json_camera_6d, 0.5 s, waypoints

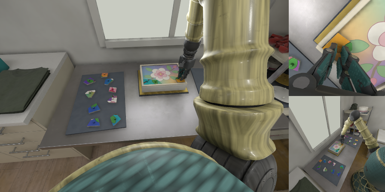R 256 -133 825, 1 64 77, -56 -63 53, 12. Base. Head -32 50. Camera 1429, 0 -64 -77
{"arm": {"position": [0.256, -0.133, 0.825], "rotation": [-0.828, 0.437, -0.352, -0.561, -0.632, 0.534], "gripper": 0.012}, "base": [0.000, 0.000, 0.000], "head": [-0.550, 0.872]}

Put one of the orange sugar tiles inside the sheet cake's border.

{"arm": {"position": [0.257, -0.129, 0.827], "rotation": [-0.828, 0.437, -0.352, -0.561, -0.633, 0.534], "gripper": 0.022}, "base": [0.000, 0.000, 0.000], "head": [-0.549, 0.871]}
